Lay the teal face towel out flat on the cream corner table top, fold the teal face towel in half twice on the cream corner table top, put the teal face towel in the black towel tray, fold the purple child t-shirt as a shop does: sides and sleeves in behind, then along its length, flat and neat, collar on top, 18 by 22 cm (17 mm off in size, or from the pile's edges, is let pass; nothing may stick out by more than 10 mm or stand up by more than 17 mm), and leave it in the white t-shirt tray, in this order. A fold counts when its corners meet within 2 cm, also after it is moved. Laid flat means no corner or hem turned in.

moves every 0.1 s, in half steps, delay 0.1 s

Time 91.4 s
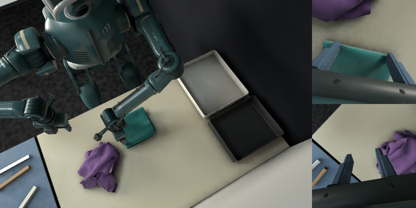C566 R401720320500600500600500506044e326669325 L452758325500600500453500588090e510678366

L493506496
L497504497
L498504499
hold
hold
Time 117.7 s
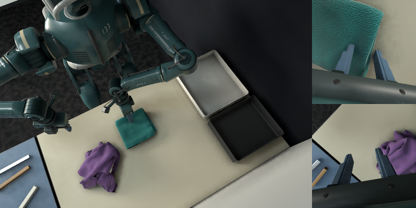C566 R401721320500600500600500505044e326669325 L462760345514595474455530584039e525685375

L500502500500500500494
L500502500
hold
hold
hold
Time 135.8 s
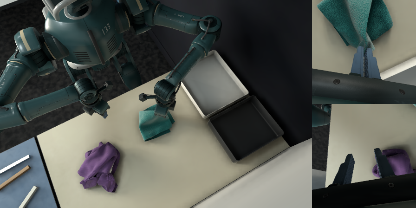C566 R437728340500600498584499445041e371659308 L504734341499600502534498594004e547673402

R553518531498522499500 L506492468499532502500e488494480
R557518532500522497500 L507494467499532502500
R560516531500522497500 L506494468502532501500
R563516534498522499500e578498515 L504496470502532501500
R566516536497522497497 L504498470500532503500
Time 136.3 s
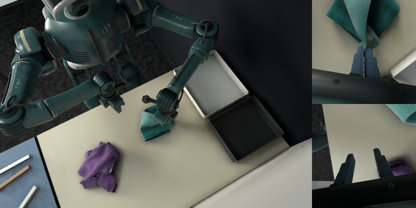C566 R452732348501600497570497428038e391660309 L505731332498600504561498579004e544672395

R569518536498520496500 L504498470500532503500
R569518536500520497500 L504496470500530503500
R569518536500520497500 L504498470500530503500
R566518536498518496500 L505500473500528500500
R554514529498514496500 L504500480500522500500
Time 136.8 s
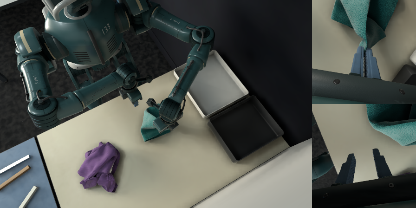C566 R471737358502600495554495416035e414662316 L507731324496600506581500558004e540673389

R537508521500508497500 L501498486499516502500
R520504511500504500500 L501498493499510502500
R506502502500502500500 L500500497500504500500
hold
hold
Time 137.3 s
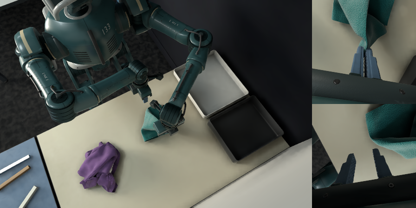C566 R480740363503600494547493412035e422664321 L507731321497600506588500547004e538673387

hold
R512504502498500499500
R526512500
R540522502497500497500
R547532503495502496500
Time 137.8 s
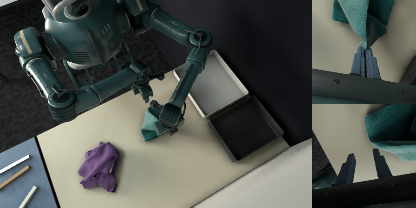C566 R483741363503600493547492412035e424665322 L507731321497600506588500547004e537673387

R544540500495502496500
R541546498495502496500
R531550497495502496500
R524552496494502495500
R515544494
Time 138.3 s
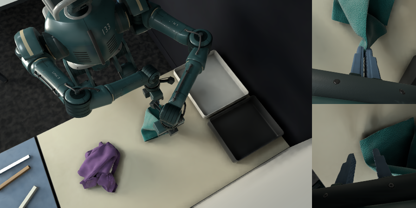C566 R494752363506599489545487411035e433673328 L507731321497600506588500547004e538673387

R510534498497502497500
R504518498
R500504500500500500500
hold
R500500500
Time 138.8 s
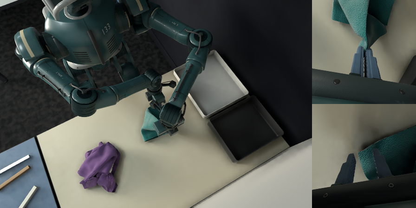C566 R496760362508599486543484411035e435677331 L507731321497600506588500547004e538673387

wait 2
R500502500
hold
R500502500
R500504500
hold
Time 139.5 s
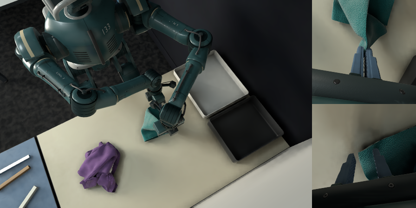C566 R496760362508599486543484411035e435677330 L507731321497600506588500547004e538673387

R500502500
R501502498500500500495
R501504498
R500504500
hold
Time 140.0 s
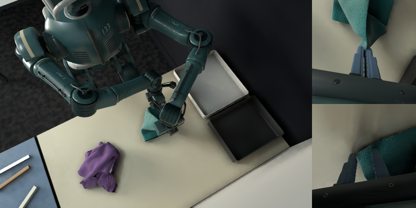C566 R497761362508599486543484411030e435678331 L507731321497600506588500547004e538673387

R500502500500500500493
R500504500500500500495
hold
R499502502
R500502500500500500493
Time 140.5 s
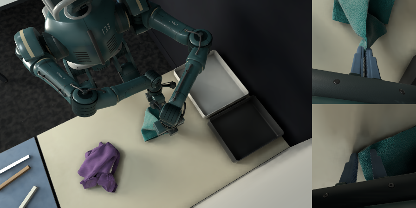C566 R497761362508599486543484411025e435678331 L507731321497600506588500547004e538673387

hold
hold
hold
R499502502502500501495
hold
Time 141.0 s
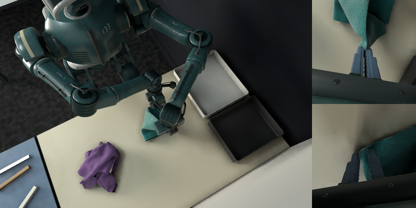C566 R497761362508599486543484411019e435678331 L507731321497600506588500547004e538673387

R499504502502500501495
hold
R499502502500500500495
R499502502500500500495
R500504500
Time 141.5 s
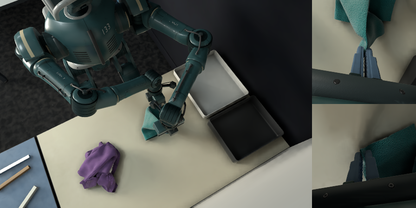C566 R497761362508599486543484411007e435677331 L507731321497600506588500547004e538673387

hold
hold
R500502500
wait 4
R496492502502494501500 L501496498
R495480503503486503500 L502492494
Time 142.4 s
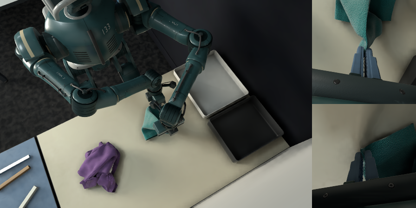C566 R497761362507599486543484411006e435677331 L507731321497600506588500547004e538673387

R492466504502476504490 L500488490
R486458504501470506500 L499486489
R483454504501470506500 L499486489498500499500
R482456503501468506500 L497486487
R482456500501468506500 L496486486
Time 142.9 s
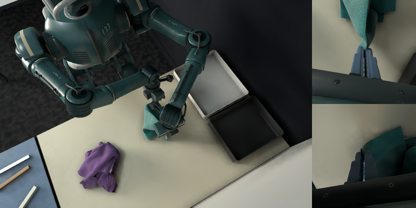C566 R493752363507599489562487423005e432672328 L507728318497600506588500547004e536672385

R480458499502468507500 L494486485
R480462499503468505500 L493488484498500499500e488488490
R477464499502468504500 L493488484e488488490
R477464497502468504500 L491490485498502499500e488490490
R476466498502468504500 L490490484
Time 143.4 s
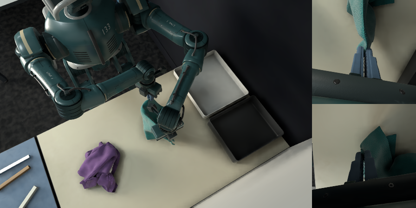C566 R488740363505600492584491446005e427666324 L506724314498600505588500547004e533670382

R477470497501468506500 L490492484497500500500
R475470495501470506500 L490492484
R475472495502468504500 L487492484
R474474494503468503500 L486492483
R471476491502468504500 L484494482498500499500
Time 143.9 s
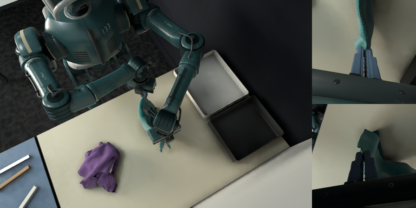C566 R481731362503600495596495473005e420662320 L503722310498600503588500547004e529668379

R469476490500468503500 L483494483
R466478490500468503500 L481494482
R463480488502468504500 L478494479498502499500
R462480484503468503500 L477494478
R460480485503468503500 L474494478498500499500
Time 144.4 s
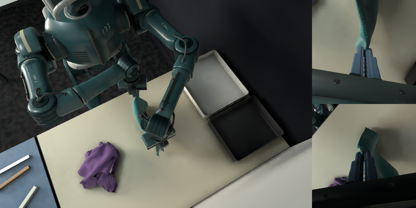C566 R472725359502600497600498504005e412660316 L497720304499600502588500547004e523668374

R459482484502468504500 L472496477
R457484483500468503500 L471496476497500500500
R456484481502468501500 L468498476
R456486481503470503500 L469498477498500499500
R463492485503476503500 L475498480
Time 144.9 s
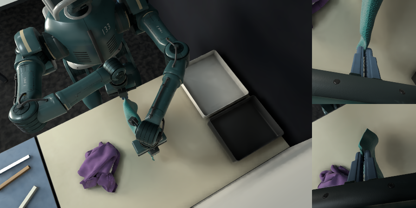C566 R460720355501600499594499534005e399660311 L490719298499600501588500547004e514668369

R475494490502482501500 L483498486
R487496494500490500500 L491500495
hold
L500500500
hold
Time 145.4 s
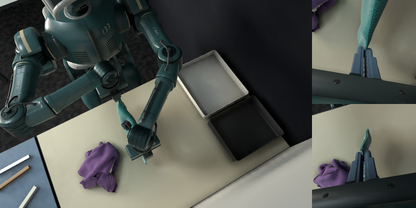C566 R454718352501600501588499547005e392660309 L485719295500600501588500547004e509668366

hold
hold
hold
R500500500500498500500
hold
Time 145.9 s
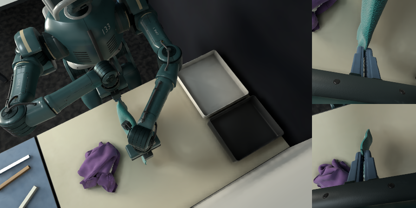C566 R454718352500600501588499547005e392660309 L485718295500600501588500547004e509668366

hold
hold
hold
hold
hold
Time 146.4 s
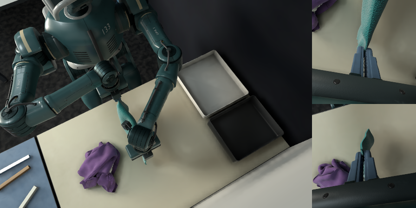C566 R454718352500600501588499547005e392660309 L485718295500600501588500547004e509668366

hold
hold
hold
hold
hold
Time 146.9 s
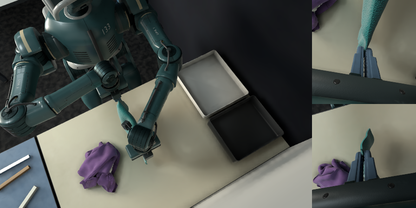C566 R454718352500600501588499547005e392660309 L485718295500600501588500547004e509668366

hold
hold
hold
hold
hold
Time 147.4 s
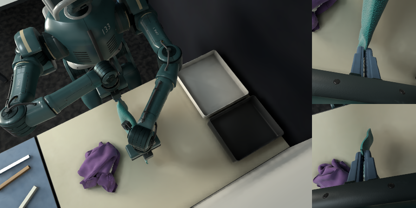C566 R454718352500600501588499547005e392660309 L485718295500600501588500547004e509668366

hold
hold
hold
hold
hold
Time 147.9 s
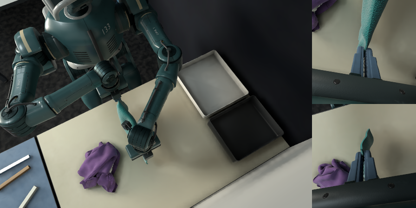C566 R454718352500600501588499547005e392660309 L485718295500600501588500547004e509668366

hold
hold
hold
hold
hold
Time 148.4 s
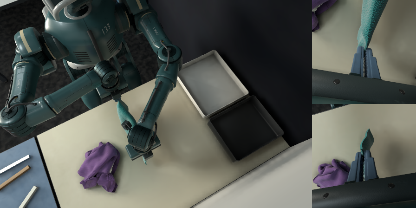C566 R454718352500600501588499547005e392660309 L485718295500600501588500547004e509668366

hold
hold
hold
R509506505 L509508502498502499500
R518514512499500502500e528498507 L519516505e521500509
R529524519e541500510 L531526513e531504516
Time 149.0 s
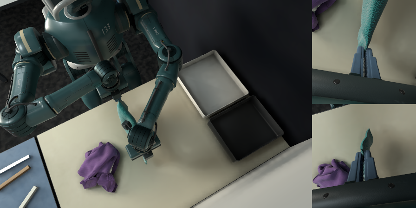C566 R455719353500600501588499547005e393661309 L486719295500600500588500547004e510669366

R537528521 L536530517499500502500
R541532523 L542534519
R541532523 L540534520497500503500
R539534522 L537534521498502506500
R537534521 L537534521498502506500
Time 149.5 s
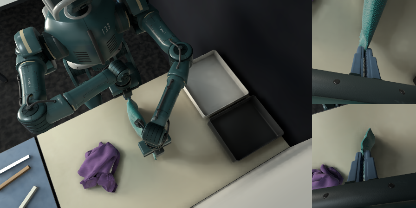C566 R465727358499600500588500547005e406663312 L496727300499600499588501547004e520672372

R536536519 L539534519498500506500
R536538519 L536536519498500506500
R534538518 L534538518496500505500
R533540517 L534540518497500503500e528516526
R534540518 L534542518499500504500e523512522
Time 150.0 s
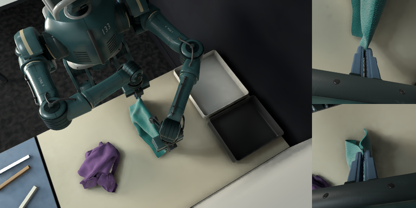C566 R475737364499600500588500547005e418669317 L506737305494600496588507547004e531678379

R532540518 L533542517499500504500e521520522
R532540518 L533540517497500503500e522524526
R534540518 L533538517496500505500e522520526
R534540518 L534538518
R534538518 L534538518497500503500
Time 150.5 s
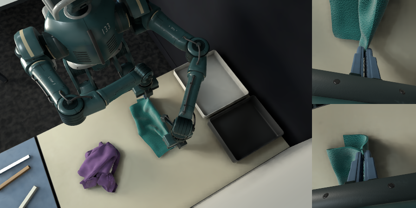C566 R484748369500600500588500547005e427677323 L516749310490599494588511547004e537683386

R535536521 L536536519497500503500
R535534521498498499500 L537534518
R528528516 L531528516499500502500
R522520511 L522520511
R512510507 L511510506
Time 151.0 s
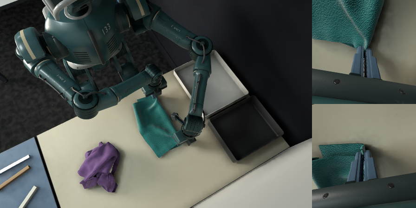C566 R493758374500600500588500548005e435683331 L525758315488599493588514546004e541688392

R504502501500500500500
R500500500
hold
R502500501 L500500500
R506500502503500497500 L506500502501500498500
R512500507504500493500 L512500507
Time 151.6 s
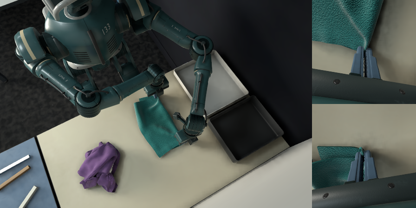C566 R495759375500600500588500547005e436684333 L527760316488599493587514546004e541689393

R521500512506500489500 L521500512503500497500
R527498514509500486500 L527500514504500495500
R528498516508500484500 L528500516505500494500
R528498516508500484500 L528500516504500493500
R530498517508500484500 L528500516504500493500
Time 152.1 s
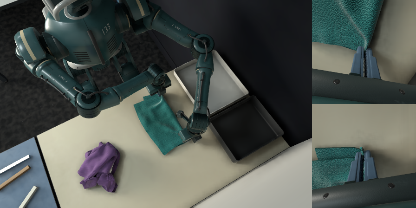C566 R501759378510599506588488547005e436686332 L532760319492600496588509547004e543688394

R531500516508500484500 L528500516505500494500e505490507
R528500516508500484500 L528500516505500494500e505490507
R527498514508500484500 L527500514502502494500e505494504
R524498512507500488500 L521500512502502494500
R516500508505500491500 L515500507503500497500
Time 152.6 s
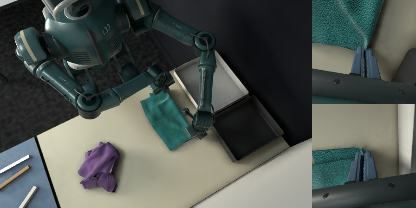C566 R509758382525596513585472545005e436688332 L540760323498600499588502547004e544686396

L507502504
R502500501
hold
hold
R503500500499500502511 L502500501500500497512
R504498501500500503523 L503498503500498497524
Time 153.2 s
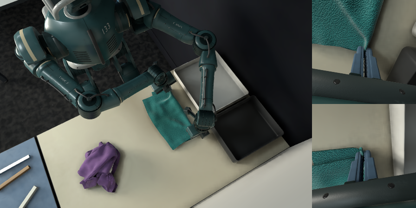C566 R511758383529595515583468545005e436689333 L542760324499600500588500547004e545686397

R503496503499500504500 L506496502
R503494503499500504514 L507494504500500500515
R506484502499500502500 L507484504
R504474501 L505474504
R497466500497500503500 L499466502
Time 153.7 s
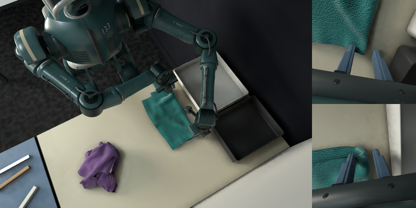C566 R512756384526596514584471545034e437688334 L544758325501600500588499547034e545685398

R489462494496500507500 L493462496
R480468489496500507500 L482468490
R470480483496500507497 L472480484501500498497
R452486476495500509497 L457484477501500496500
R437488469494500511500 L443486471502500494500e476486460
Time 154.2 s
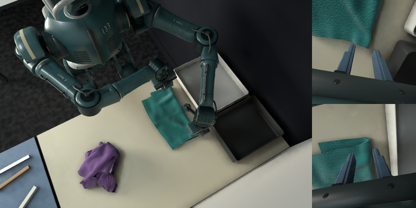C566 R508748382521597511586476546031e436682332 L540750323501600501588499547032e545682397

R431494464494500511500 L434492466504498495500
R431502464495498509500 L434502466505496494500
R433512468495496509500 L437512469504494493500
R435518469496494507500 L439518470502494494500
R449520474498494506500 L454518475501494496500
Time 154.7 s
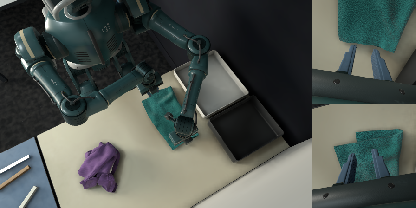C566 R490748373512599506587486548031e426678322 L523749315507600504587492550031e536681385

R466516482497496503500 L467516483501494496500
R482510493499498502500 L484508492
R494502498 L497502497
R500500500
hold
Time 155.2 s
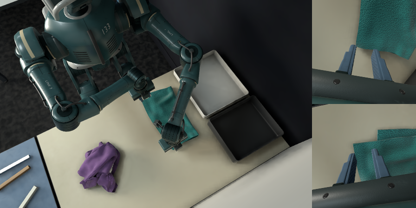C566 R481751369510599505585489551031e421679318 L515752311510599505584489553031e530683379

R500502500
R498510499500502500500 L500508500
R500518497500506500500 L502518501
R498530496502510501500 L502530501
R494538495502510501500 L502538501e495514496
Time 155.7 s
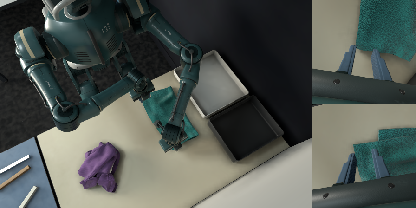C566 R481754368510599505587489548031e421680318 L516755311510599505584489553031e530684379

R494534495500510500500 L502534501e495510496
R497524497500508500500 L503522500
L502512501
R501502498
R501500498
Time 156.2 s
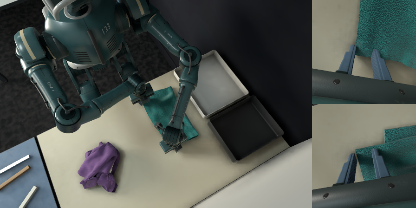C566 R480761367509599505590490542031e420684318 L516761311510599505584489553031e529687379

R500500500
hold
R500502500 L500502500
R500504500 L500504500
R500504500
R500504500
L500504500
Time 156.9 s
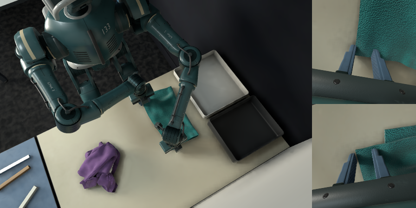C566 R480761367509599505590489542031e420684318 L516761311510599505584489553031e529687379

R502502501
hold
R500502500500500500494 L500504500500500500494
R500504500
hold
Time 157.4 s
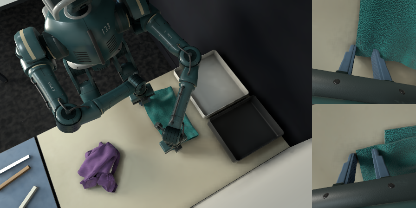C566 R481761367509599505590489542030e420685318 L516762311510599505584489553029e529687379

hold
R500504500500500500495 L502506501500500500495
hold
R498504499500500503494 L502504501500500500494
hold
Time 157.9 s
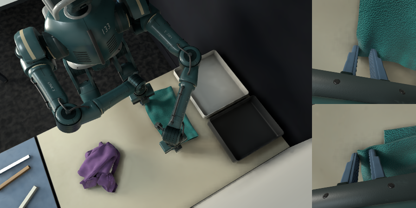C566 R481761368510599505590489543021e420685318 L516762311510599505584489553021e529687379

R498504499500500500494 L500504500500500500493
hold
R498506499499500502497 L500504500500500500497
hold
R498504499
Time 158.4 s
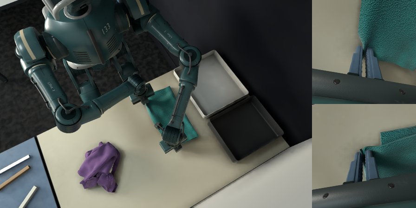C566 R481761368510599505590489543007e420685318 L516762311510599505584489553008e529687379

hold
hold
hold
hold
hold
hold
hold
L501506498
hold
L500504500
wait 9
R498506499
hold
R498504499
hold
hold
hold
hold
hold
L500506500
hold
hold
R498506499
L500504500
hold
R498504499
hold
hold
hold
hold
L500506500
hold
hold
R498506499 L500504500
hold
hold
R498504499
hold
L500506500
hold
hold
L500504500
hold
R498506499
hold
R498504499
hold
hold
R500488500 L500488500499500502500
R503468503500500503500 L500468500497500503500
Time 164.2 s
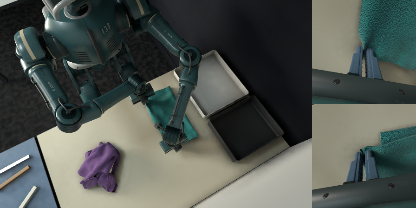C566 R481761368509599505590489543007e421685318 L516762311510599505584489553008e529687379

R506444505500498503495 L500444500495502506500
R506426505497498503500 L500428500494504508495
R505420504497498503500 L500422500493502505500
R503420503499498504500 L497420500493502505500
R500422503498498506500 L496420499493502505500e513460516
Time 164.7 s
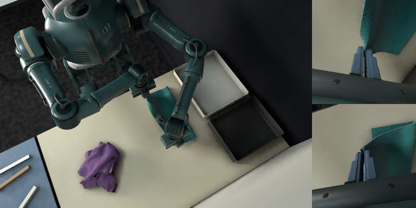C566 R482743368507600504589492544004e422676319 L516744311505600499586496551004e534680383

R499418502498498506500 L496420499492502506500e511458515
R496420499498498506500 L491422498493504505500
R491422495496498507500 L485422496493504505500
R484422492496498507500 L481420492493502502500
R478426492496498507500 L478424489493502502500
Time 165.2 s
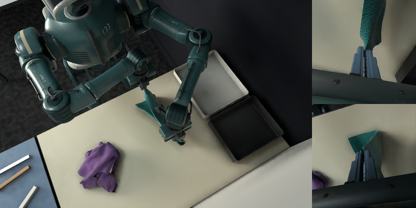C566 R481721368501600501589499546004e421664321 L513722310500600492587504549004e537670386

R473426488496498507500 L472426487492504504500
R470428486496498507500 L467430486492502504500e485464493
R466432482496500507500 L461432481490502502500
R458438478495500509500 L454436477490502502500
R448446475495500509500 L446446474491500505500
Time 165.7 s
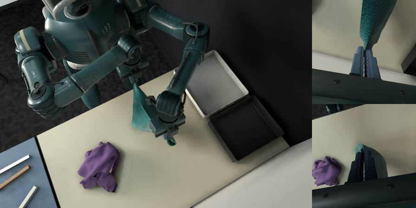C566 R472701364495600498588506546004e416653320 L504702306497599484588510547004e533661384

R442454470496500507500e446460489 L442454470491500505500
R437462469498500506500e434454492 L437464466491500505500
R433470468498500506500e432470488 L433470465492500504500
R430476465e429480485 L430476463492500504500
R433482465497500503500e427476491 L431480464492502504500
